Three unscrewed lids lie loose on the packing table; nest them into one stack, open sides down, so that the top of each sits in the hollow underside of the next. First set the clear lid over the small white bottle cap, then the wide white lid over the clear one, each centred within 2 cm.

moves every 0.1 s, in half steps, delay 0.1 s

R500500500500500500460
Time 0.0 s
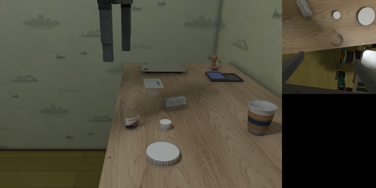C521 R484535408500600500475500403128e432411360

R507504512500500500460
R520510532500500500464
R535524560
R549538582
R557550597
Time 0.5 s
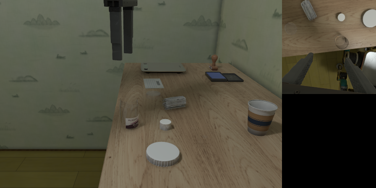C521 R488537414500600500475500403081e435414363

R561560603
R560568601
R559576598
R556582594
R555588592
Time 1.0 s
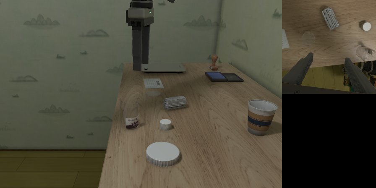C521 R500551436499600499475499403081e447435379

R549590582
R542588569
R533578552
R523562536
R514542522
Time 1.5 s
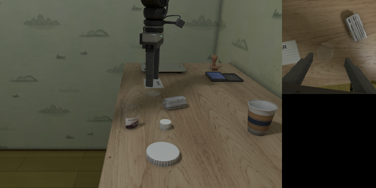C521 R510569452499600499475499403081e454466390

hold
hold
hold
hold
R500514500
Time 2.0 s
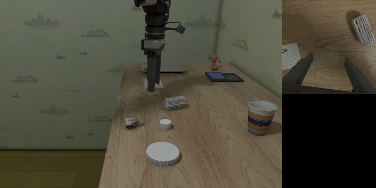C521 R511573454500600500475500403081e455475392

R498528499
R498540499
R500538500
R500532500
R500524500
